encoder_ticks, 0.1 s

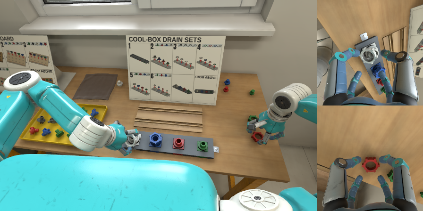R joints 46 98 -55 115 -88 72 -129, 372 -465 36, 1 0 -100, 94 -34 1, 58, tips 0 -35 123, 36 0 123, 0 36 123, -36 0 123. L joints 87 31 -76 140 -121 96 147, 309 44 84, 41 -15 -90, 86 40 32, 66, tips 0 40 123, 39 0 123, 0 -40 123, -39 0 123. Torso joints 330. Base. Camera 33 -142 630, 62 11 -78, 8 -99 -8
2568,3159,1424,3362,1050,2864,586,58,0,-35,123,36,0,123,0,36,123,-36,0,123,3034,2403,1180,3641,676,3142,3717,66,0,40,123,39,0,123,0,-40,123,-39,0,123,330,0,0,2048

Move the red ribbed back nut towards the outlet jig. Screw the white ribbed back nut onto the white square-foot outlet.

2561,3145,1418,3355,1035,2856,586,58,0,-36,123,36,0,123,0,36,123,-36,0,123,3023,2395,1149,3647,619,3147,3725,66,0,40,123,40,0,123,0,-40,123,-39,0,123,330,0,0,2048
